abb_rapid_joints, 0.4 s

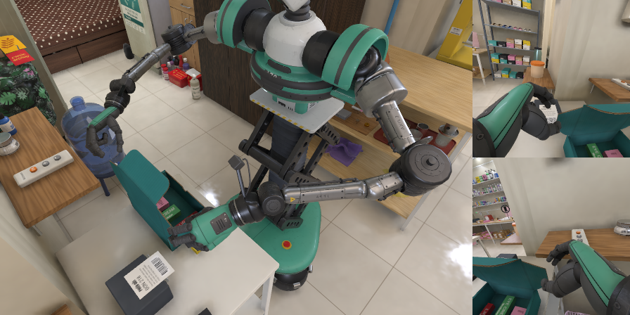R joints 35 65 -39 101 84 -22 35, 577 -222 197, 25 72 -64, 97 -13 22, 36, tips 15 21 124, 24 72 125, 6 72 125, -10 40 66, -21 39 59. L joints 53 61 -61 106 45 -22 78, 586 139 201, 27 -71 -65, -96 -16 -23, 36, tips 15 -21 124, 24 -72 125, 6 -72 125, -10 -40 66, -21 -39 59. Torso joints 295. Base. Camera 755 507 811, -48 -51 -71, -71 70 -2
T_ROB_R: MoveAbsJ [34.8,65.0,-38.9,101.3,84.4,-22.1,34.6], vmax, fine, tool0;
T_ROB_R: g_MoveTo 36.0;
T_ROB_R: Set_thumb [15.2,21.1,124.2];
T_ROB_R: Set_index [23.7,72.3,125.3];
T_ROB_R: Set_middle [6.2,72.0,125.2];
T_ROB_R: Set_ring [-9.6,39.9,66.4];
T_ROB_R: Set_little [-20.8,38.9,59.2];
T_ROB_L: MoveAbsJ [52.7,60.5,-60.5,105.6,44.8,-21.7,78.3], vmax, fine, tool0;
T_ROB_L: g_MoveTo 35.6;
T_ROB_L: Set_thumb [14.9,-21.3,124.2];
T_ROB_L: Set_index [24.0,-72.1,125.5];
T_ROB_L: Set_middle [6.0,-71.9,125.3];
T_ROB_L: Set_ring [-9.6,-40.2,65.9];
T_ROB_L: Set_little [-21.4,-39.5,59.0];
Set_torso [294.6];
Set_base [0.0,0.0,0.0];

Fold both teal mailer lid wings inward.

T_ROB_R: MoveAbsJ [34.9,63.3,-39.4,100.4,82.0,-22.1,39.1], vmax, fine, tool0;
T_ROB_R: g_MoveTo 35.7;
T_ROB_R: Set_thumb [15.3,20.7,124.0];
T_ROB_R: Set_index [23.7,72.1,125.2];
T_ROB_R: Set_middle [6.2,72.1,125.2];
T_ROB_R: Set_ring [-9.7,40.1,65.9];
T_ROB_R: Set_little [-20.6,38.9,59.0];
T_ROB_L: MoveAbsJ [54.8,59.3,-63.0,102.8,51.4,-19.9,75.3], vmax, fine, tool0;
T_ROB_L: g_MoveTo 35.5;
T_ROB_L: Set_middle [6.0,-72.0,125.3];
T_ROB_L: Set_ring [-9.6,-40.0,65.3];
T_ROB_L: Set_little [-21.3,-39.5,59.1];
Set_base [0.2,0.0,0.0];
